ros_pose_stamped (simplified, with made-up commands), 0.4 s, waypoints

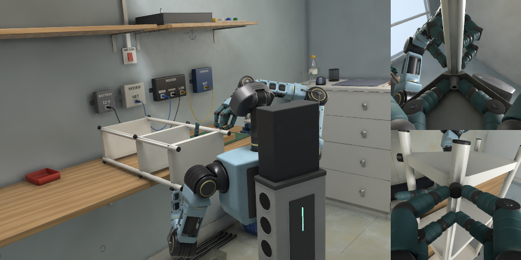R 325 2 994, -10 71 -70, -29 65 70, 10, tips 18 -13 130, 19 13 131, -19 4 127, -19 -5 127. L 320 34 960, -20 -70 68, -19 71 68, 112, tips 19 92 115, 19 -92 115, -19 -14 131, -19 10 131. Base. Camera -992 760 1346, 87 -43 -23, -45 -89 -8
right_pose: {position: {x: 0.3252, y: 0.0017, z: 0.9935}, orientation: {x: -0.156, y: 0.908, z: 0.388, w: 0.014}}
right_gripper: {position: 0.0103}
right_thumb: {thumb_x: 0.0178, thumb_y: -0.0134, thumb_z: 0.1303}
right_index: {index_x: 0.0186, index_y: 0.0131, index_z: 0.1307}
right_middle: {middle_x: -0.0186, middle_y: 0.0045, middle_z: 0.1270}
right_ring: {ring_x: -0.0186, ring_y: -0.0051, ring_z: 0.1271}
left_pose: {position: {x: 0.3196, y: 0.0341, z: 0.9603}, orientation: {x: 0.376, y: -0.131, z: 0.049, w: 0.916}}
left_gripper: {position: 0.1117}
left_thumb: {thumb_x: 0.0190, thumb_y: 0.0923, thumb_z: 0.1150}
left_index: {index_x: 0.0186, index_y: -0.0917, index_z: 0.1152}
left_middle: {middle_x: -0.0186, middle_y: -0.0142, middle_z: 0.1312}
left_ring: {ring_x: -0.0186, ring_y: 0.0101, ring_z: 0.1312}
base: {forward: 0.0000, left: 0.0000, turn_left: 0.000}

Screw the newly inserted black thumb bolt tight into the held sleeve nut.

right_pose: {position: {x: 0.3259, y: -0.0010, z: 0.9919}, orientation: {x: -0.070, y: 0.923, z: 0.379, w: -0.022}}
right_gripper: {position: 0.0003}
right_thumb: {thumb_x: 0.0183, thumb_y: 0.0139, thumb_z: 0.1149}
right_index: {index_x: 0.0176, index_y: -0.0259, index_z: 0.1027}
right_middle: {middle_x: -0.0186, middle_y: -0.0253, middle_z: 0.1045}
right_ring: {ring_x: -0.0186, ring_y: 0.0240, ring_z: 0.1059}
left_pose: {position: {x: 0.3196, y: 0.0345, z: 0.9599}, orientation: {x: 0.376, y: -0.132, z: 0.049, w: 0.916}}
left_thumb: {thumb_x: 0.0190, thumb_y: 0.0924, thumb_z: 0.1150}
left_index: {index_x: 0.0186, index_y: -0.0918, index_z: 0.1150}
left_middle: {middle_x: -0.0186, middle_y: -0.0027, middle_z: 0.1268}
left_ring: {ring_x: -0.0186, ring_y: -0.0025, ring_z: 0.1253}
base: {forward: 0.0001, left: -0.0001, turn_left: 0.000}
